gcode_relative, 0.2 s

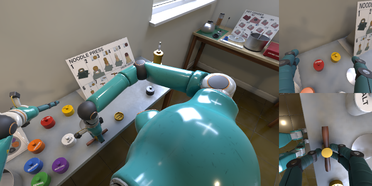R 346 115 29, 5 -1 -100, 100 -1 5, 19, tips 0 -17 145, 12 18 146, -12 19 146. L 552 246 198, 71 -38 -60, -47 -88 0, 126, tips 0 75 145, 12 -74 147, -12 -74 147. Base. Camera -2 208 691, 46 -51 -73, -71 -71 5

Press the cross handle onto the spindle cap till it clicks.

T1 G91 G1 X0.0 Y0.0 Z0.0 A0.0 B0.0 C0.7 S4.0
T1 M100 (thumb) 0.0 8.5 -4.0
T1 M100 (index) 0.0 -4.6 -2.5
T1 M100 (middle) 0.0 -5.4 -2.3
